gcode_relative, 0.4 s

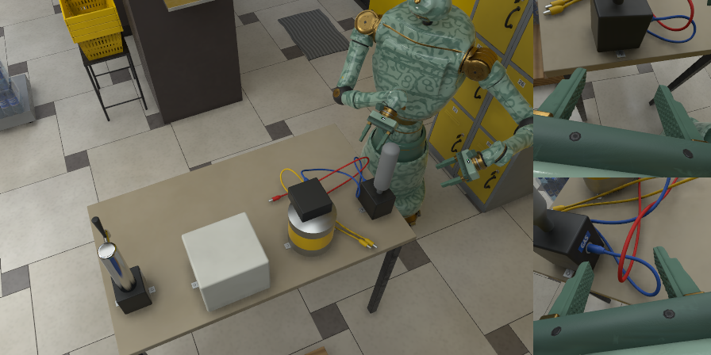R 477 19 169, 82 -5 -58, -6 -100 0, 69. L 471 318 171, 48 -66 -57, -81 -58 0, 78. Base. Camera 1708 459 1564, -48 -38 -79, -59 81 -3

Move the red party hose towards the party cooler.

T1 G91 G1 X24.0 Y-2.5 Z-19.3 A0.0 B0.0 C0.0 S36.6
